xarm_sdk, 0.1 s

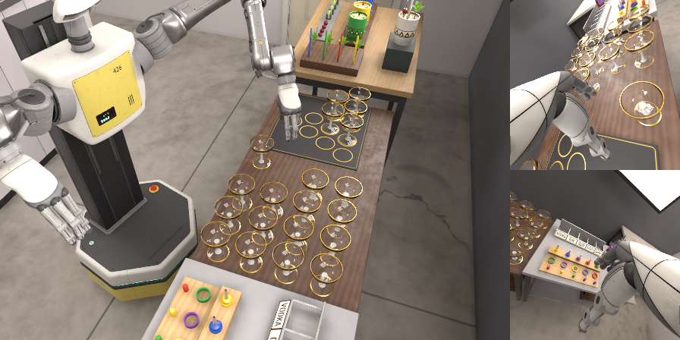R 495 -416 402, 0 0 -100, 100 0 0, 104, tips 9 -10 133, 25 112 135, 7 113 135, -11 113 131. L 564 344 148, 0 0 -100, -77 64 0, 101, tips 9 8 134, 26 -110 135, 7 -110 136, -11 -44 71. Base. Camera 1093 -597 1043, -40 57 -72, 82 57 0
right.set_servo_cartesian([495.2, -416.2, 402.3, 180.0, 0.0, 90.1])
right.set_gripper_position(850)
right.move_thumb(8.8, -10.0, 133.1)
right.move_index(24.9, 112.2, 134.9)
right.move_middle(6.5, 112.7, 135.3)
right.move_ring(-11.4, 113.1, 131.3)
left.set_servo_cartesian([564.1, 344.2, 147.5, -179.9, -0.1, -129.8])
left.set_gripper_position(831)
left.move_thumb(9.1, 7.6, 133.7)
left.move_index(26.0, -109.7, 135.4)
left.move_middle(6.8, -110.1, 135.5)
left.move_ring(-10.8, -43.5, 71.3)
base.move(0.0, 0.0, 0.0)

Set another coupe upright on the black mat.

right.set_servo_cartesian([495.1, -416.2, 402.4, 180.0, 0.0, 90.1])
left.set_servo_cartesian([541.1, 313.9, 141.8, -179.9, -0.1, -139.3])
left.set_gripper_position(835)
left.move_thumb(8.7, 8.2, 133.7)
left.move_middle(7.3, -110.3, 135.5)
left.move_ring(-10.8, -43.5, 70.5)
